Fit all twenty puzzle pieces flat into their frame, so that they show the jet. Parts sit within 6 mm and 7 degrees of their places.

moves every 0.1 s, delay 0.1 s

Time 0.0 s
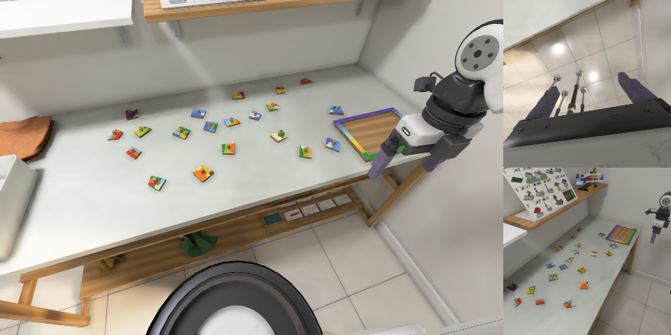C551 R573589314499600500598501518110e583560230

hold
R500503500
R500509500e500509500
R500518500e500518500
R500524500e500524500
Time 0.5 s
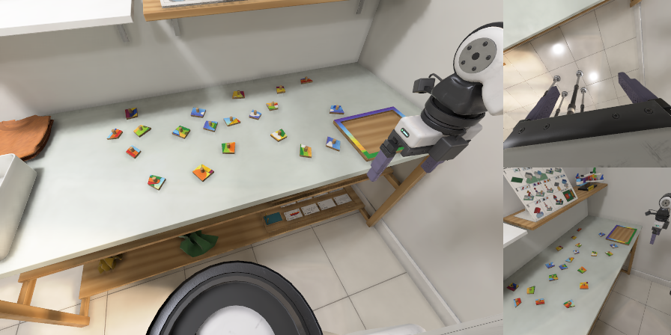C551 R573589314499600500598501519110e583559230

R500526500e500525500
R500525500e500524500
R500521500e500521500
R500515500e499517501
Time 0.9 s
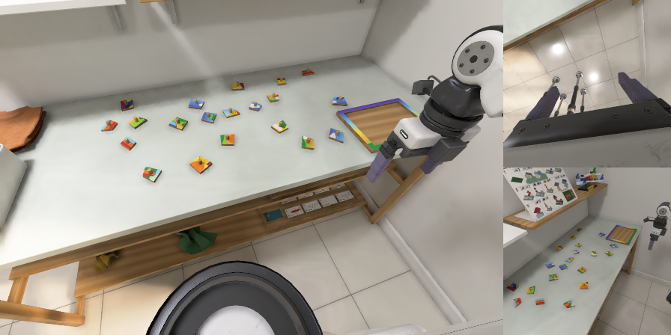C551 R573590314499600500598501519110e583559230

hold
hold
hold
hold
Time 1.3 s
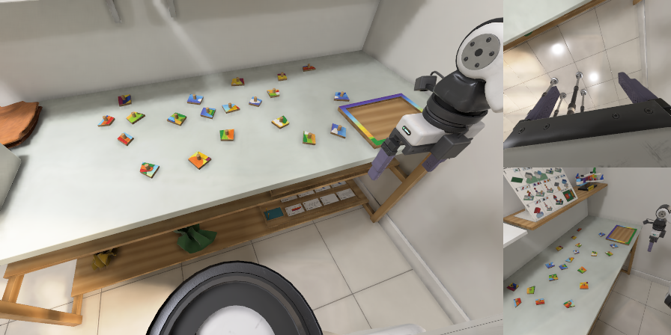C551 R573589314499600500598501519110e583559230

hold
hold
B505502495
B515506486
B526511475
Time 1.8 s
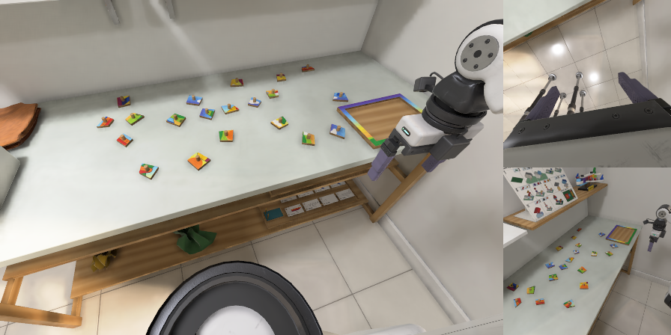C551 R573589314499600500598501519110e583560231

B536515466
B544517457
B551519451
B557521445
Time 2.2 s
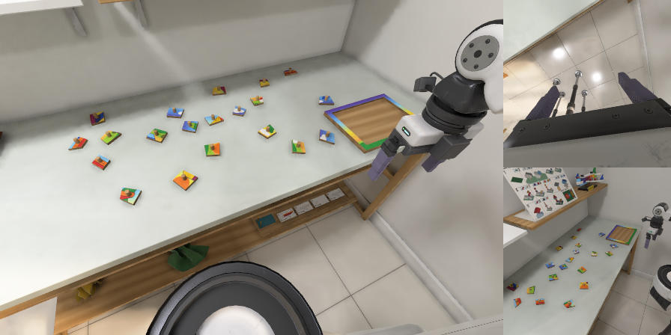C551 R573589314499600500598501519110e584560230

B561523442
B562523440
B562523441
B560522443
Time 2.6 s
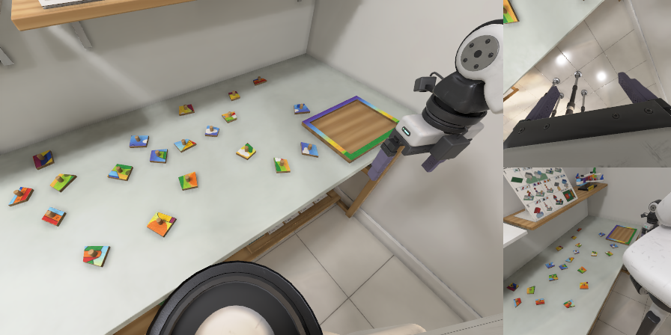C551 R573589314499600500598501519110e584560229

B556521447
B549519452
B542516459
B533513468
